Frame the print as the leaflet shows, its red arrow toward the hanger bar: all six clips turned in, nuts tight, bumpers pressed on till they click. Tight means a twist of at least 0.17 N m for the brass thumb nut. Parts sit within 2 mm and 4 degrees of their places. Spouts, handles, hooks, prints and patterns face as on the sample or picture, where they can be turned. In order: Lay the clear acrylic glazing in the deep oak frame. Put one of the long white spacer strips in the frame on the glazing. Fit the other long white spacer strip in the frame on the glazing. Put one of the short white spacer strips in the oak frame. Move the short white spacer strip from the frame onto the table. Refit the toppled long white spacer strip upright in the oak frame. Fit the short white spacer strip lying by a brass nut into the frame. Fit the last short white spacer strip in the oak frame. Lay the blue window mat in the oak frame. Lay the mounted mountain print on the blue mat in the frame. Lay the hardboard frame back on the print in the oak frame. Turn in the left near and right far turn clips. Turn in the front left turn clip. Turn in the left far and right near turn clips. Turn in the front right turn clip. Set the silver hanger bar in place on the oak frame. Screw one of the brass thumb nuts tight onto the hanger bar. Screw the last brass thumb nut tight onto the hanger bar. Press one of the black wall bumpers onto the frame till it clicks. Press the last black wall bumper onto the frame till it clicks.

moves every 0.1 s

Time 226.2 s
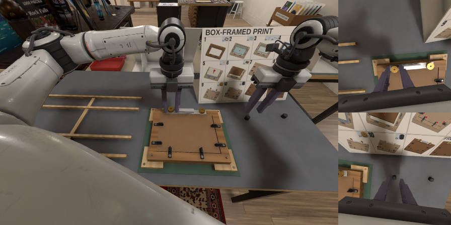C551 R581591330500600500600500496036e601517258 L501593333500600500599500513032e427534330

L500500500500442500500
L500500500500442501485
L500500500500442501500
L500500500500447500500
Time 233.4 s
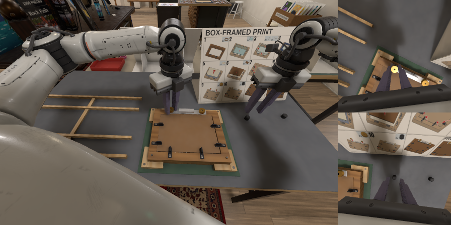C551 R581591331500600500600500496036e601517258 L501593333500600500590500544023e427535330

L500501500500558500500
L500501500500558500500e499498500
L500501500499558500500
L500501500499558500500
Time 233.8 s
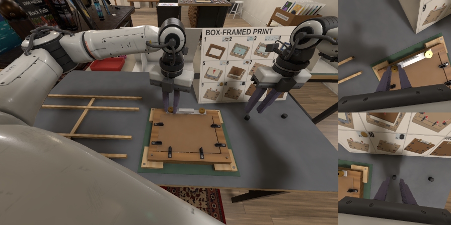C551 R581591330500600500600500496036e601517258 L501593333500600500591500458023e427534330

L500501500500558499500
L500501500500558499500
L501500500500558500500
L501500500500558500500
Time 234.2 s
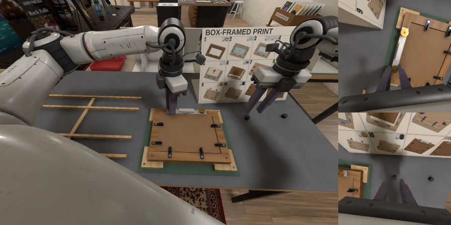C551 R581591331500600500600500496036e601517258 L501593333500600500524501403023e427535330

L501501500500559500500e498497500
L500501500499559500500
L500501500499558500500
L500501500500558500500
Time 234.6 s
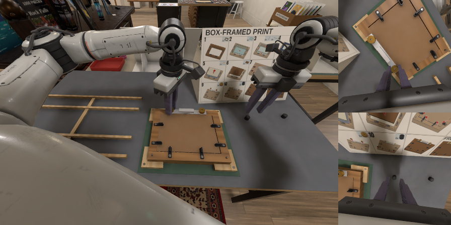C551 R581591331500600500600500496036e601517258 L501593333500600500440500420023e427535330

L500500500500558499500
L500500500499558500500
L500500500500558500500
L500500500500558500500
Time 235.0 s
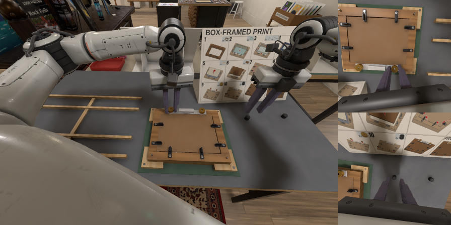C551 R581591330500600500600500496036e601517258 L501593333500600500400500496023e427535330

L500500500500558500500e499498500
L500500500500558500500
L500500500500558500500
L500500500500558500500
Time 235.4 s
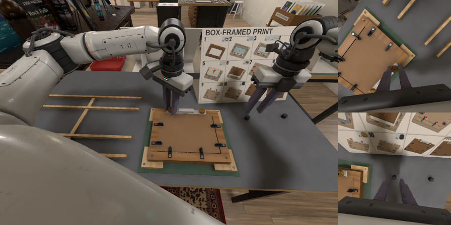C551 R581591331500600500600500496036e601517258 L501593333500600500434500575023e427535330

L500500500500554500500
L500500500500533500500
L500500500500512500500
hold
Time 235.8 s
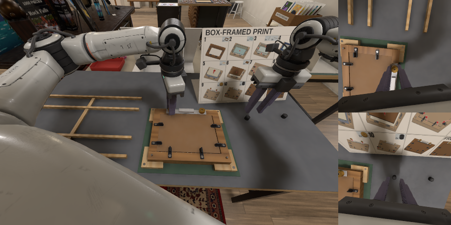C551 R581591330500600500600500496036e601517258 L501593333500600500481500598023e427536330

hold
L500500500500497500510
L500500500500490500509
L500500500500471500500e499497500
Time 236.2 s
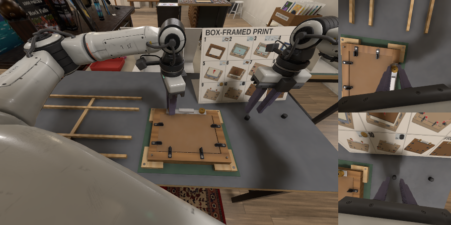C551 R581591330500600500600500496036e601517258 L501593333500600500474500597032e427536330

L500500500500452500500
L500500500500444500500
L500500500500442500500
L500500500500442500500
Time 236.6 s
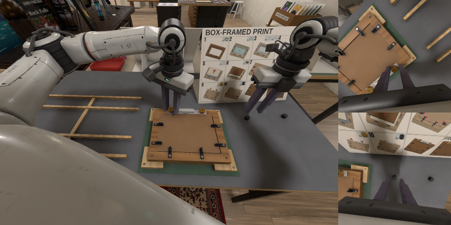C551 R581591330500600500600500496036e601517258 L501593333500600500413500549032e427535330

L500500500500442500500
L500500500500442500500
L500500500500442500500e499497500
L500500500500442500500
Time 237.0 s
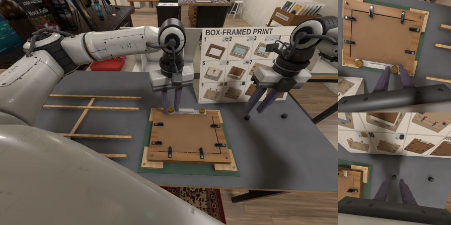C551 R581591330500600500600500496036e601517258 L501593333500600500407500463032e427535330

L500500500500442500500
L500500500500442500500
L500500500500442500500
L500500500500442500500
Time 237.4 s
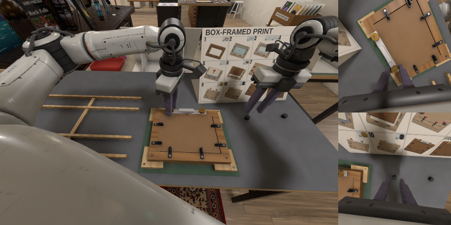C551 R581591330500600500600500496036e601517258 L501593333500600500470500405032e427535330

L500500500500442500500
L500500500500442500500e500497500
L500500500500442500500
L500500500500442500500
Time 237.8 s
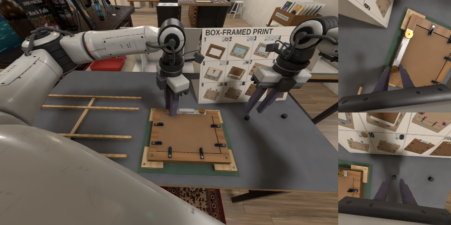C551 R581591331500600500600500496036e601517258 L501593333500600500555500417032e427535330

L500500500500442500500
L500500500500442501500
L500500500500442501500
L500500500500442500500
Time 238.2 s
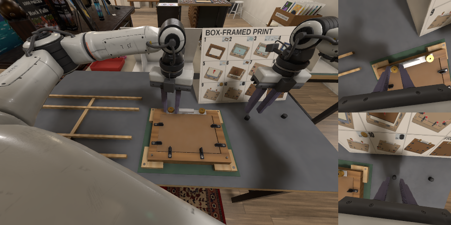C551 R581591330500600500600500496036e601517258 L501593333500600500600500490032e427535330

L500500500500442500500e499497500
L500500500500442500500
L500500500500442500485
L500500500500442501500
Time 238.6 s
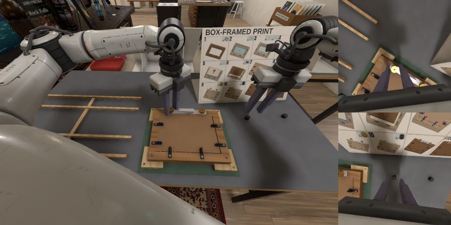C551 R581591330500600500600500496036e601517258 L501593333501600500570500571032e426534330

L500500500500446501500
L500500500500469500500
L500500500500498500500
L500500500500527500500
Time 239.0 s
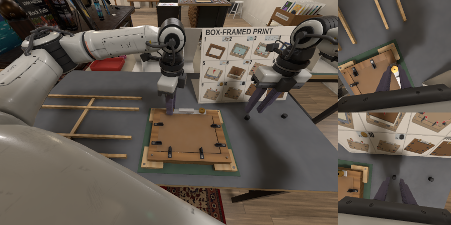C551 R581591331500600500600500496036e601517258 L501593333500600500531500595024e427535330

L500500500500548500500
L500500500500556500492
L500500500500558500500e499497500
L500500500500558500500
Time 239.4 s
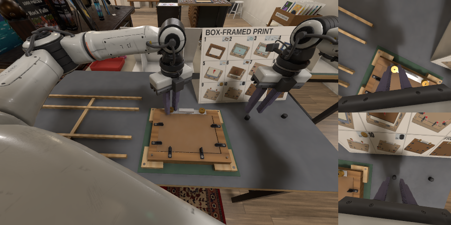C551 R581591331500600500600500496036e601517258 L501593333500600500590500544023e427535330

L500500500500558500500
L500500500500558500500
L500500500499558500500
L500500500499558500500
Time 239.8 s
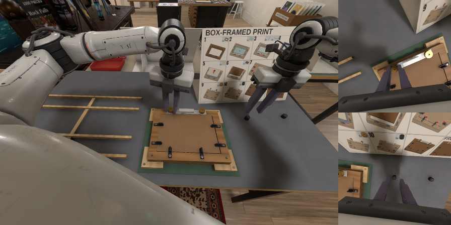C551 R581591330500600500600500496036e601517258 L501593333500600500591500458023e427535330

L500500500500558499500
L500500500500559499500
L500500500500559500500e499498500
L501500500500558500500
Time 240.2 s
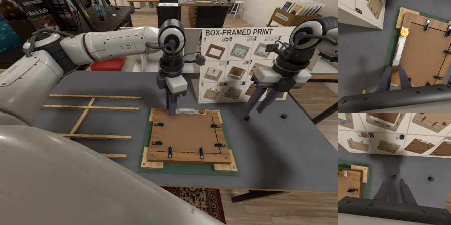C551 R581591330500600500600500496036e601517258 L501593333500600501524501403023e427535330

L501500500499558500500
L500500500499558500500
L500500500500558500500
L500500500500558500500
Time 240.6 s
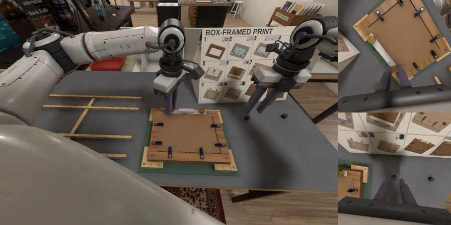C551 R581591330500600500600500496036e601517258 L501593333500600501440500420023e427535330

L500500500500558500500e499496500
L500500499499558500500
L500500499499558500500
L500500499500558500500
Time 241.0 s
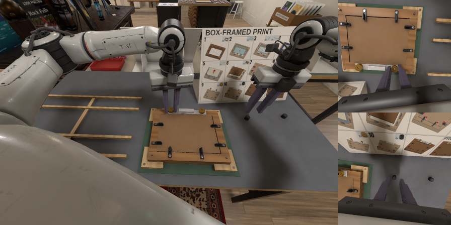C551 R581591330500600500600500496036e601517258 L501593333500600500400500496023e427535330

L500500499500558500500
L500500499500558500500
L500500499500558500500
L500500499500558500500
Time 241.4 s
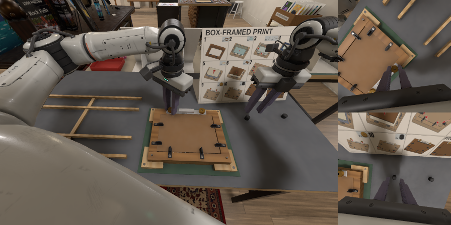C551 R581591330500600500600500496036e601517258 L501593333500600501434500575023e427536330

L500500500500554500500
L500500500500534500500
L500500500500512500500
hold
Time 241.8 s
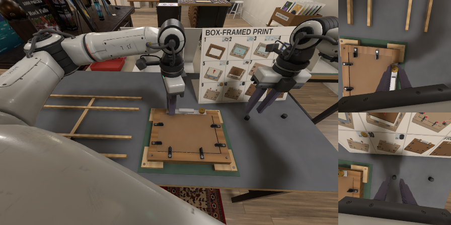C551 R581591330500600500600500496036e601517258 L501593333500600501480500598023e427536330

hold
L500500500500497500510
L500500500500490500508e499496500
L500500500500471500500
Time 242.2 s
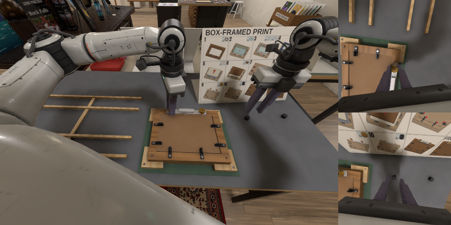C551 R581591330500600500600500496036e601517258 L501593333500600501474500597023e427535330

L500500500500452500500
L500500500500444500500
L500500500500442500500
L500500500500442500500
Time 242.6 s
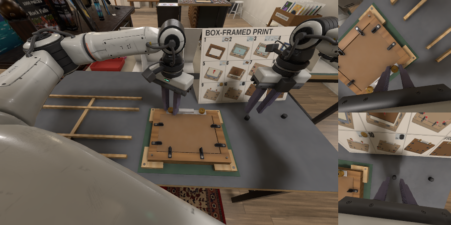C551 R581591330500600500600500496036e601517258 L501594333500600501413500549031e427536330

L500500500500442500500
L500500500500442500500e498496500
L500500500500442500500
L500500500500442500500
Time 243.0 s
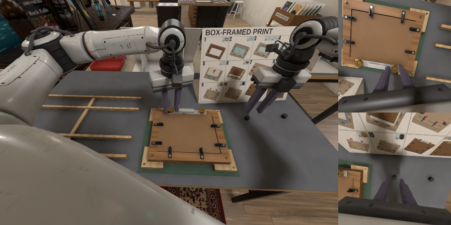C551 R581591330500600500600500496036e601517258 L501593333500600501407500463031e427534330

L500500500500442500500
L500500500500442500500
L500500500500442500500
L500500500500442500500
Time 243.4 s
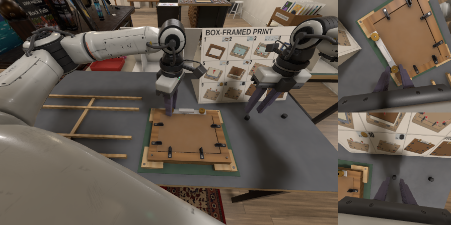C551 R581591331500600500600500496036e601517258 L501593333500600500470500405031e427535330

L500500500500442500500
L500500500500442500500
L500500500500442500500e500498500
L500500500500442500500
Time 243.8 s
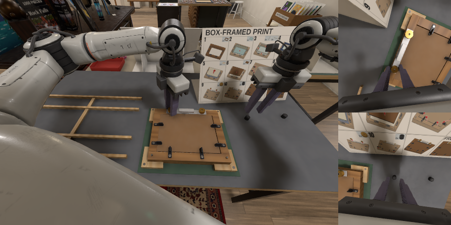C551 R581591330500600500600500496036e601517258 L501593333500600500555500417031e427535330

L500500500500442500500
L500500500500442500500
L500500500500442500500
L500500500500442501500
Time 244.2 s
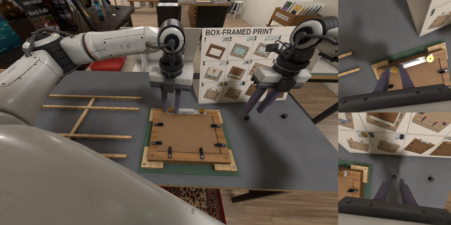C551 R581591330500600500600500496036e601517258 L501593333501600500600499491031e426535330

L500500500500442501500e501495501
L500500500500442500500
L500499500500442500486
L500500500500442500500
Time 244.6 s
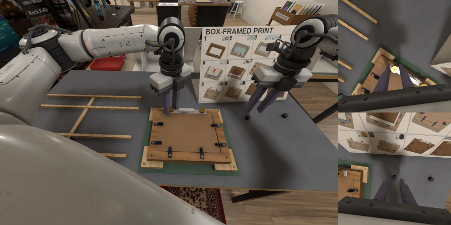C551 R581590330500600500600500496036e601517258 L501593333500600500570500571031e426534330

L500500500500447501500
L500500500500470500500
L500500500500498500500
L500500500500526500500
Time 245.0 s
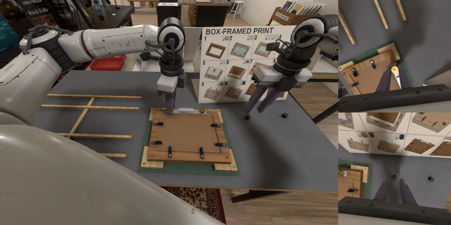C551 R581590331500600500600500496036e601517258 L501593333500600500532500595024e426534330

L500500500500547500492
L500500500500555500500
L500500500500556500500
L500500500500557500500
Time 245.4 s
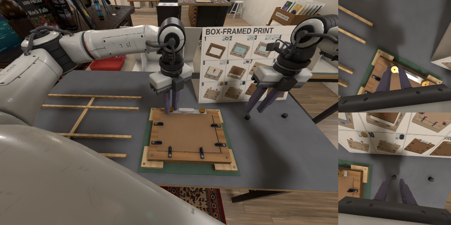C551 R581590330500600500600500496036e601517258 L501593333500600500589500545024e427534330

L500500500500557500500e500497500
L500500500500557500500
L500500500500557500500
L500500500500557500500
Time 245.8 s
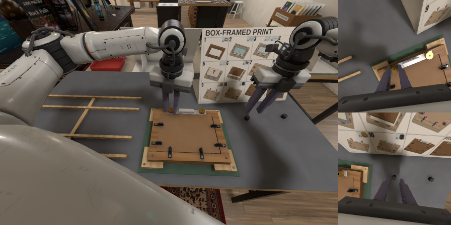C551 R581591331500600500600500496036e601517258 L501594333500600500592500461024e427535330

L500500500500557500500
L500500500500557500500
L500500500500553500500
L500500500500532500500
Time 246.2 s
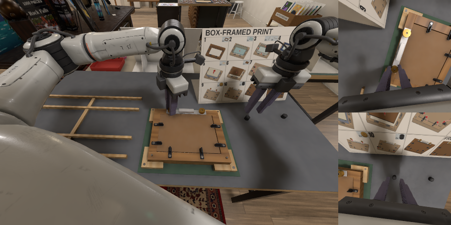C551 R581591330500600500600500496036e601517258 L501594333500600501531501405024e427536330

L500500500500511500500
hold
hold
L500500500499522500500
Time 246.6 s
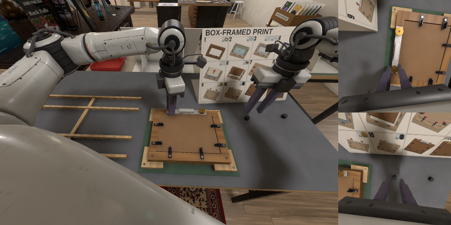C551 R581591330500600500600500496036e601517258 L501594333500600501522501402024e427536330

L500500500499544500500e499498500
L500500500500551500500
L500500500500551500500
L500500500500552500500
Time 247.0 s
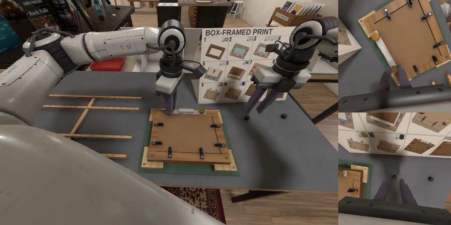C551 R581591331500600500600500496036e601517258 L501594333500600501453500412024e427535330

L500500500499550500500
L500500500499537500504
L500500500500525500500
L500500500500492500500
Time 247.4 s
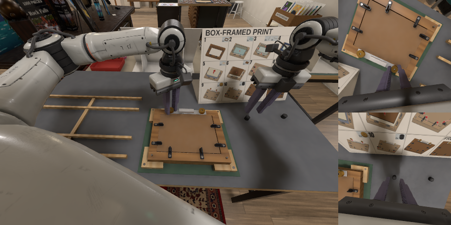C551 R581591330500600500600500496036e601517258 L501594333500600500413500451022e427536330

hold
hold
L500500500500499500500
L500500500500499500504
L500500500500508500500
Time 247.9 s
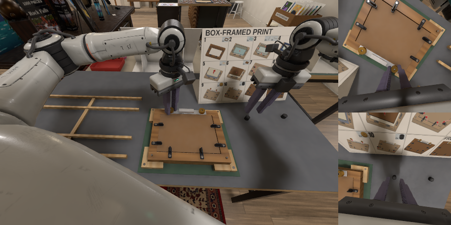C551 R581591330500600500600500496036e601517258 L501594333500600500420500440022e427536330

L500500500500530500500
L500500500500541500500
L500500500500527500500
hold
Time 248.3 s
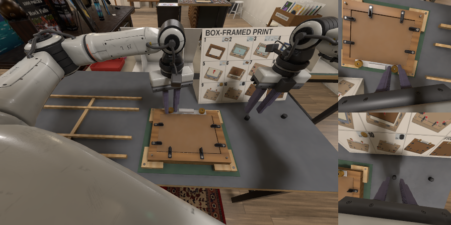C551 R581591330500600500600500496036e601517258 L501594333500600500403500477024e427536330

hold
hold
hold
L500500499500501500512
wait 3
